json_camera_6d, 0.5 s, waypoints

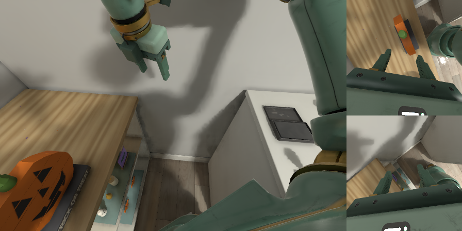R -52 -121 367, 16 37 92, 87 39 -31, 64. L -336 113 135, 2 35 94, 73 63 -25, 64. Base. Camera 455, 0 -63 -78
{"right": {"position": [-0.052, -0.121, 0.367], "rotation": [0.467, -0.845, 0.261, 0.870, 0.387, -0.306], "gripper": 0.064}, "left": {"position": [-0.336, 0.113, 0.135], "rotation": [0.680, -0.692, 0.241, 0.733, 0.631, -0.255], "gripper": 0.064}, "base": [0.000, 0.000, 0.000]}

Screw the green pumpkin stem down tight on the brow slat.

{"done": true}
